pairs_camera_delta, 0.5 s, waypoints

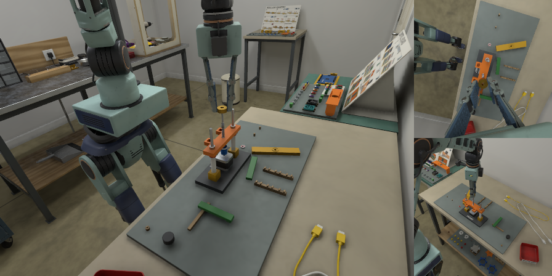R 38 -91 592, 7 84 54, 100 -4 -7, 25. Base. Camera 475, -7 -84 -53

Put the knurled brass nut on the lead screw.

position x=+1 y=+11 z=+7 grip=-25 | base forward=+0 left=+0 turn_left=+0.0
